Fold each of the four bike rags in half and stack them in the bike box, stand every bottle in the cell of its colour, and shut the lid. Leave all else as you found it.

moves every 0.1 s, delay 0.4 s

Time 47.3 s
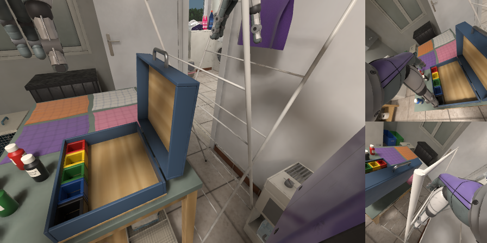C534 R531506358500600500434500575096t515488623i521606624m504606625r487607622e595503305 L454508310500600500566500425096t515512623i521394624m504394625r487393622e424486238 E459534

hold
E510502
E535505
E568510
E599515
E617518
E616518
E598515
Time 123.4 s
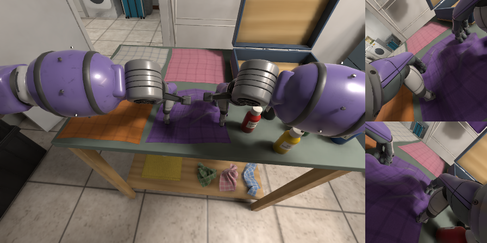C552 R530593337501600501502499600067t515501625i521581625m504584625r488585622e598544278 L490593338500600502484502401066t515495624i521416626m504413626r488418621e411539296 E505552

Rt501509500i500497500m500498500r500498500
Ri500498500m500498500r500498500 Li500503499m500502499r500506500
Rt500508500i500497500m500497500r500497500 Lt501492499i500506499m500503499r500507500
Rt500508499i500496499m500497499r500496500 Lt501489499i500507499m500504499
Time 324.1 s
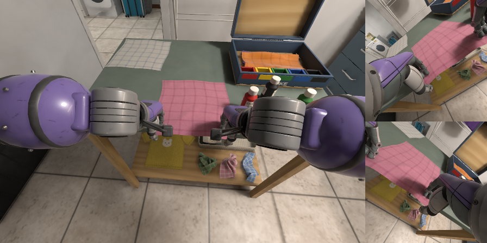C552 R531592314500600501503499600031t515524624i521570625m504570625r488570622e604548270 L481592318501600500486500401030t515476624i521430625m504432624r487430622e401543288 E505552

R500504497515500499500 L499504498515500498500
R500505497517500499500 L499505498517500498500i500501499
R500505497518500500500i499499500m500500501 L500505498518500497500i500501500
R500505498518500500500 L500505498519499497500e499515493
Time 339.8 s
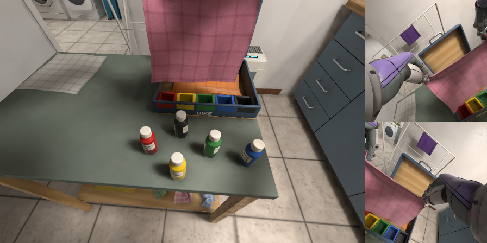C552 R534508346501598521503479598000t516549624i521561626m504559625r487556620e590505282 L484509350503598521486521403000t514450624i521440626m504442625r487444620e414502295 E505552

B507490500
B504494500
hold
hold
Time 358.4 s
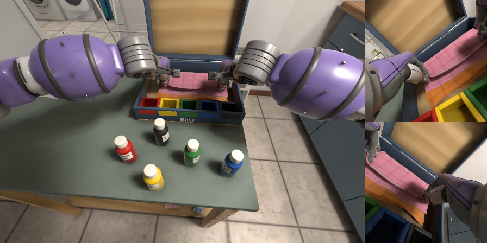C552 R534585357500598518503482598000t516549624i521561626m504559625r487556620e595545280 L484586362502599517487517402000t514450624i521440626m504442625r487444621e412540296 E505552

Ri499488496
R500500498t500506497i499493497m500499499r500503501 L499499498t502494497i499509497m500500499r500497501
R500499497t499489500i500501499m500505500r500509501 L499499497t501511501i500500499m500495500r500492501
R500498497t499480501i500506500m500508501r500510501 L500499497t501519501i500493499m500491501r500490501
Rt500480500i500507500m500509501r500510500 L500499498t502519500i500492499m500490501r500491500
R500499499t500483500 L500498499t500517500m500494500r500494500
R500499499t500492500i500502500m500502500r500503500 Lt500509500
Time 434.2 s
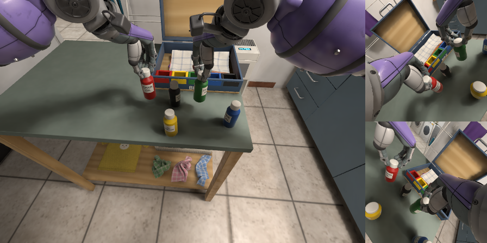C552 R513560342500600499470501596018t515530624i522563625m504563625r487558622e587532289 L475559345500600500455500411018t516470624i521437625m504437626r488442621e398527288 E505552

R500494521 L505494522e514497510
R499497522 L506497521e513499509
R499500522 L505500522
R500502522 L505502522
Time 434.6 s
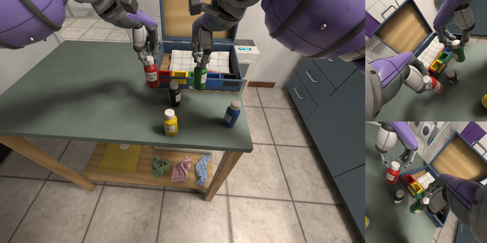C552 R513555352500600500470500596018t515530624i522563625m504563625r487558622e583529291 L477555354500600500455500411018t516470624i521437625m504437626r488442621e404524292 E505552

R500501523 L505502523
R500503522 L505503522
R499503520 L505503520
R499503518 L504503517
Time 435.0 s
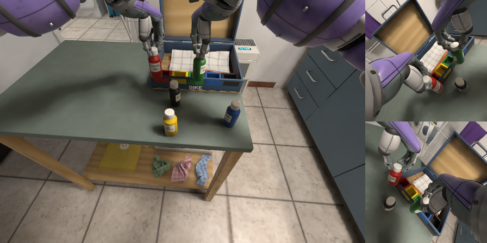C552 R512554361500600500470500596018t515530624i522563625m504563625r487558622e578527294 L479554364500600500455500411018t516470624i521437625m504437626r488442621e410523297 E505552

R500501513 L503502513
R500501509 L502501509
L501501504
hold
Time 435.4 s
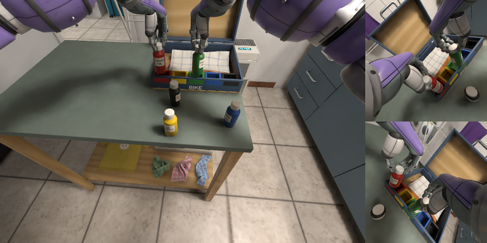C552 R512556370500600500470500596018t515530624i522563625m504563625r487558622e572527296 L482556373500600500455500411018t516470624i521437625m504437626r488442621e417524300 E505552

hold
hold
R500506501t502513496e501498500 L500506501
R500512501e501502500 L500512502
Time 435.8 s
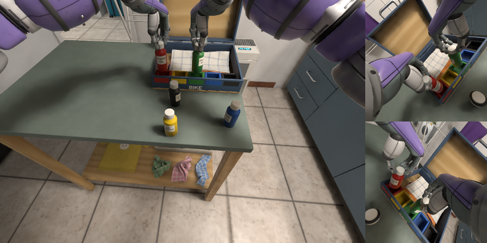C552 R512556373500600500470500596018t515530624i522563625m504563625r487558622e569527297 L482556376500600500455500411018t516470624i521437625m504437626r488442621e420524302 E505552

R500513501 L500513502
R500510500 L500509501
R500508500 L499508500
R500508500 L499508499
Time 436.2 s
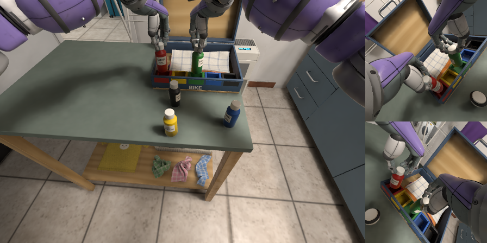C552 R512558374500600500470500596018t516530624i522563626m504563625r487558622e569527297 L482558376500600500455500411018t516470624i521437625m504437626r488442621e420524302 E505552

R500508500 L500507500
R500507500 L501507500t500488497i500508498m500506497
R500508500 L501508499
R500510499 L500510499
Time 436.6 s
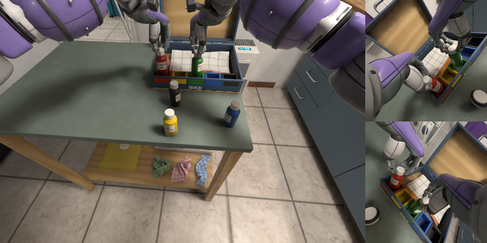C552 R512562374500600500470500596018t516530624i522563626m504563625r487558622e570529297 L482563377500600500455500411018t516470624i521437625m504437626r488442621e420527302 E505552

R500511500 L500510500
R500510500 L500509500
R500507500 L500507500
R500504500 L500505500e500500500
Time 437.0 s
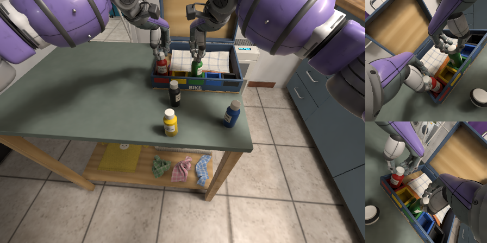C552 R512566374500600500470500596018t516530624i522563626m504563625r487558622e570531296 L482566376500600500455500411018t515471624i522438625m504437625r488442621e419529302 E505552

R500503500 L500504500e500499500
R500503500 L500503500e500500500
R500502500
hold
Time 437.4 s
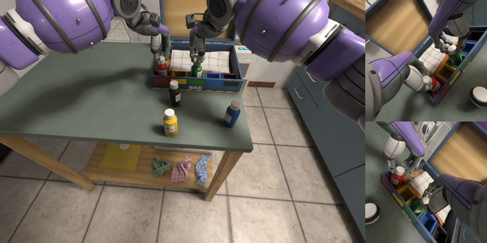C552 R512570374500600500470500596018t516530624i522563626m504563625r487558622e570534296 L482570376500600500455500411018t515471624i522438625m504437625r488442621e419531301 E505552

hold
R500501500t501510498i499493498m500495498 L500501500t500490498i499505499m500504499
Rt500503499i500498499m500498499 L500502500t500497499i500502499m500501499
R500501500t500499500i500501500m500501500r500501500 Lt500501500i500499500m500499500r500499500
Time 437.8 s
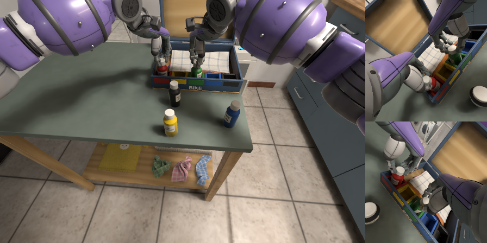C552 R512571374500600500470500596018t516530624i522563626m504563625r487558622e570534296 L482571377500600500455500411018t515471624i522438625m504437625r488442621e419531301 E505552

Rt500499500i500502500m500502500r500502500 Lt500501500i500499500m500499500r500498500
Rt500499500i500502500m500503500r500503500 Lt500502500i500498500m500498500r500497500
Rt500498500i500503500m500503500r500503500 Lt500502500i500497500m500497500r500497500
Rt500494500i500506500m500506500r500507500 Lt500506500i500494500m500494500r500493500
Rt499489500i500511500m500510500r500515500 Lt500510500i500489500m500489500r500484500
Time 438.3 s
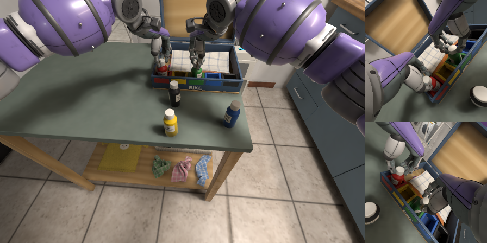C552 R512572374500600500470500596021t516528624i522564626m504564625r487558622e570535296 L482572377500600500455500411021t515472624i522437625m503436625r488441621e419531302 E505552

Ri499511500m500510500 Lt500509500i500489500m500489500
Ri499507500m500507500r500511500 Lt500506500r500489500
Rr500506500
hold
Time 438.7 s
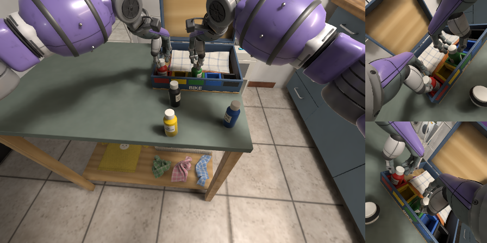C552 R512572374500600500470500596030t516524624i522569626m504569625r487564622e570535296 L482572377500600500455500411029t515476624i522432625m503432625r488436621e419531301 E505552

R500497500 L500497500
R500493500 L500492500m501500500
R500487499 L500486500
R500483499 L500481499
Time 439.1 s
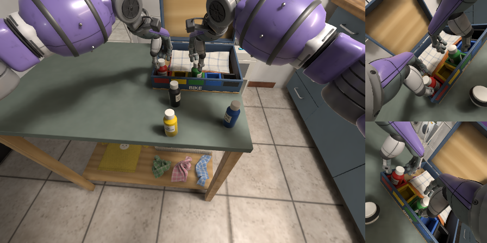C552 R512572374500600500470500596046t515516624i521578626m504578625r487577622e570535296 L482572377500600500455500411046t515484624i522423625m503422625r488422621e419531301 E505552

R502482496 L501481494
R505485491 L502486487
R508491485 L503493480
R510496480 L504496476e486496493
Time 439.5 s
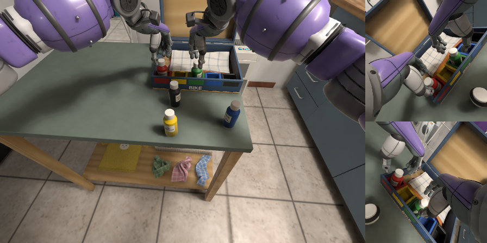C552 R512568374500600500470500596046t515516624i521578626m504578625r487578622e570533296 L482568377500600500455500411047t515484624i522423625m504422625r488422621e419530302 E505552

R511498478e523498491 L504498474
R511499478e521499491 L504498473499500500500
R511498477 L505499472
R512500477 L505499473
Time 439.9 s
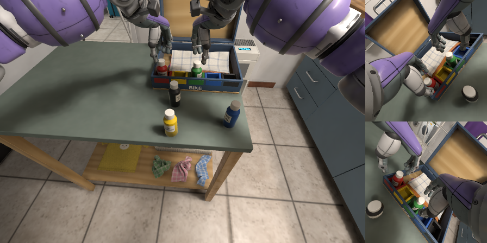C552 R515562369500600501471499596046t515516624i521578626m504578625r487578622e574531295 L483562370500600501455501411047t515484624i522423625m504422625r488422621e417528300 E505552

R512499478 L505499474
R511499478 L505499473
R511499477 L504500473
R511500478 L504501473
